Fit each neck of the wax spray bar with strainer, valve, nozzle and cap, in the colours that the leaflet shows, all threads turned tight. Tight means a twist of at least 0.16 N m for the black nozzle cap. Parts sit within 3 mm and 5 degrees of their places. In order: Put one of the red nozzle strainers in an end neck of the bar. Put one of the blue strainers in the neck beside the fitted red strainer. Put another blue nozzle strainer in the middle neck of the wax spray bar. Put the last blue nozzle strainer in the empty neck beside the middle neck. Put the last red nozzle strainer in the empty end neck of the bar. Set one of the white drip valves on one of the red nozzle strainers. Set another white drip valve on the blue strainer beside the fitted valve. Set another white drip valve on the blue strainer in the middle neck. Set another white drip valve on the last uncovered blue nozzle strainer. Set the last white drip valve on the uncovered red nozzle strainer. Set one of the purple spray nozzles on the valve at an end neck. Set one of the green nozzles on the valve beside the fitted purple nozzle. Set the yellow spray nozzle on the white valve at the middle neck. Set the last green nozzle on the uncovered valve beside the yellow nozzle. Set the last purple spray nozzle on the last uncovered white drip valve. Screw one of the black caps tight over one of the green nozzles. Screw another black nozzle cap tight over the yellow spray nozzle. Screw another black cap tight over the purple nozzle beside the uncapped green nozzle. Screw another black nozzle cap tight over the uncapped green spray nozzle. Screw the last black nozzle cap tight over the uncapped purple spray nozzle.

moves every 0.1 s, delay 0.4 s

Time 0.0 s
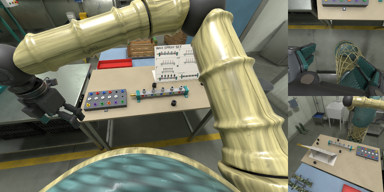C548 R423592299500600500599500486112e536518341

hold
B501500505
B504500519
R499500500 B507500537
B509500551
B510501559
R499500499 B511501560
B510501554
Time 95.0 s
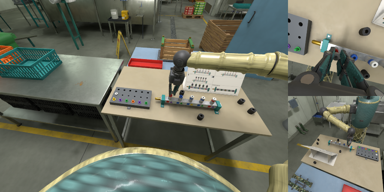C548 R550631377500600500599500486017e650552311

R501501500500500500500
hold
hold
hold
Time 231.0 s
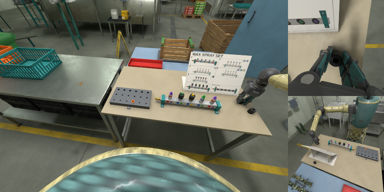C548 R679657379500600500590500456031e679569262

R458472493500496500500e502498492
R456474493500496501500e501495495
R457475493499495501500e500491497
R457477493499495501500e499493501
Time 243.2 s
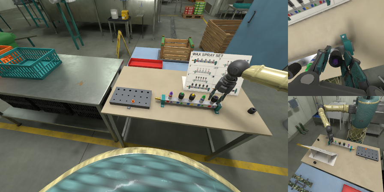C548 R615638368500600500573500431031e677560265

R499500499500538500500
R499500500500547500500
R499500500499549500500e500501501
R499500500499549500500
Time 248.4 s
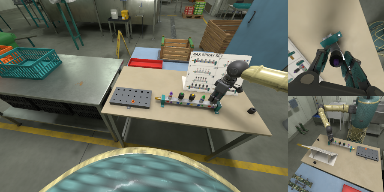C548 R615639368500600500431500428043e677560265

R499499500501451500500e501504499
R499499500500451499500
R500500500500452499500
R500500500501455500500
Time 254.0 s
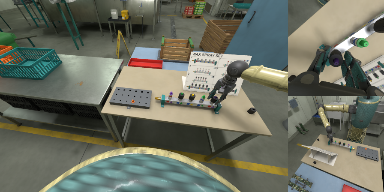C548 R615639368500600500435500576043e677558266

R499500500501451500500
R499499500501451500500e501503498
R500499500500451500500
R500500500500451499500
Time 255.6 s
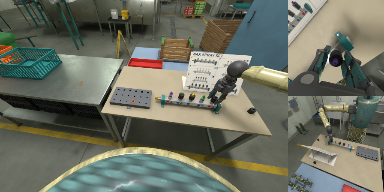C548 R615639368500600500556500417043e677561265

R500500500500499500500
R500500500500500500477
hold
hold
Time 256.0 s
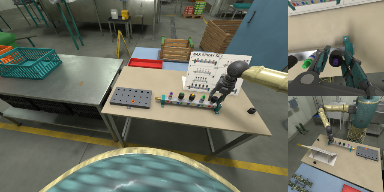C548 R615639368499600501585501447043e677561265

hold
R499499499499505500500
R499499499499523500500
R499499499499541500500
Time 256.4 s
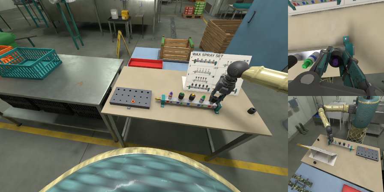C548 R615639368499600501585501447030e677561265

R499499499499548500500e500501500
R499499500499549500500
R499499500499549500500
R499499500499549501500
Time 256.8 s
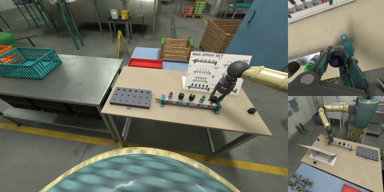C548 R615639368500600501563501422030e677560265

R499499500499549501500e500499500
R499499500498549501500
R499499500498549501500
R499499501499549501500e500501501
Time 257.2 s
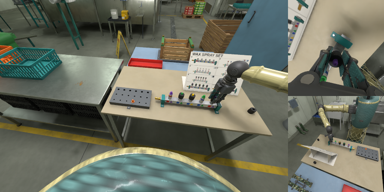C548 R615639368500600501493501400030e677560265

R499499501499550502500
R500499501499550502500
R500499501499549502500
R500499501499549502500
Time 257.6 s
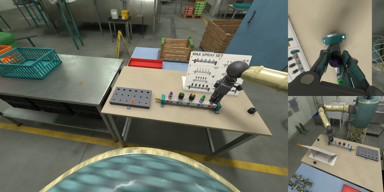C548 R615639368501600501427502432030e677560265

R500499501499549502500e500503501
R500499501500549502500
R500499501500549502500
R500499501500549502500
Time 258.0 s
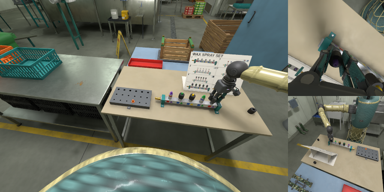C548 R615639368502600500400502501030e677558266

R500499501501549502500
R501499501501549502500
R501499500501550502500e501504497
R501499500501548501500
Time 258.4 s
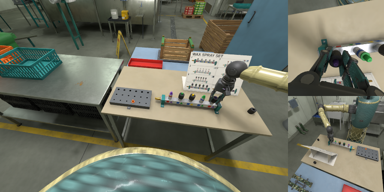C548 R615639368502600499428502569030e676559267

R501499500501541501500
R501499500501533501500
R501499500501524500500
R500499500501517500500
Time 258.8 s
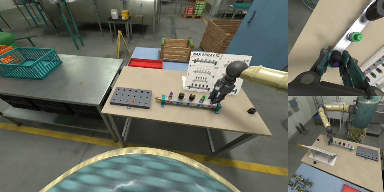C548 R615639368501600499494501600030e676558266

R500499500501512500500
R501499500501507500500
R501499500501504500500
hold
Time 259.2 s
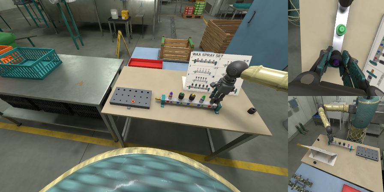C548 R615639368500600499532501595030e676558266

hold
R500500500500500500500
hold
hold
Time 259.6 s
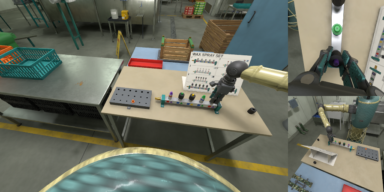C548 R615639368500600499539501592030e676558266

hold
hold
hold
hold
hold
R499500500500500500516
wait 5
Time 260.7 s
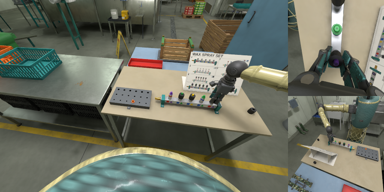C548 R615640368500600499539501592047e676558267

R500492500501479500500
R501484499501457500500
R500475499501450500500
R501472500501450500506
R512481499500452500500e503501491
R524491496500455499500e506508484
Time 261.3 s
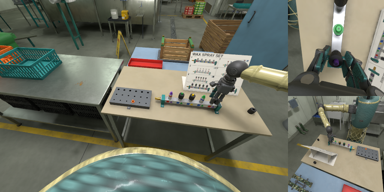C548 R615637368500600500517500599046e676557265

R531499495501456500500
R532502495501456500500
R531504496500456499500
R529505496500456499500
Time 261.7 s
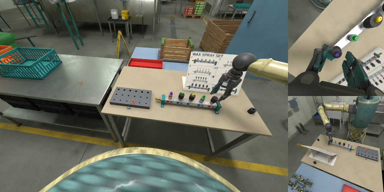C548 R619628367500600500445500584052e678557261

R530505495501457499500
R531506495501457500500
R531506495500456500500
R530506496500457499500
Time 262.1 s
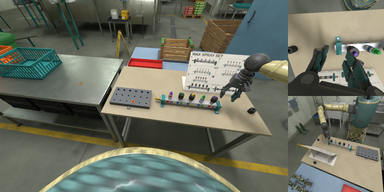C548 R633629366500600500405500531052e680560253

R529506496501458499500
R529506495501458499500
R528507495501458499500e502508490
R528508496501458499500e502509490
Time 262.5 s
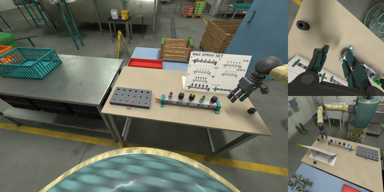C548 R647632364500600500406500465052e682563247

R529508496500458499500e502508491
R529508496500458499500e501504493
R528509495501457500500e501504492
R528510496501457500500
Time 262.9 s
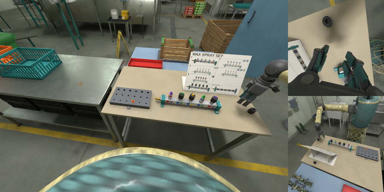C548 R660635362500600500446500416052e683566242

R527510496500456499500
R523510496501455499500
R519510497501454499500
R512509498501453499500
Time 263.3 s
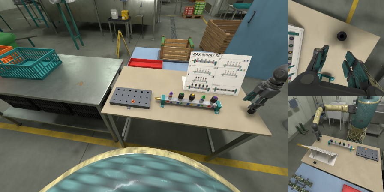C548 R674639360499600500508501400052e683568239

R506507499501456499500
R502504499500473499500
R499500500500491499500
hold
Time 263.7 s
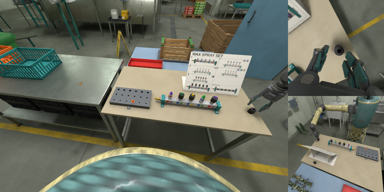C548 R683644359499600500570501429052e683569238

hold
R498499500
hold
R498500500
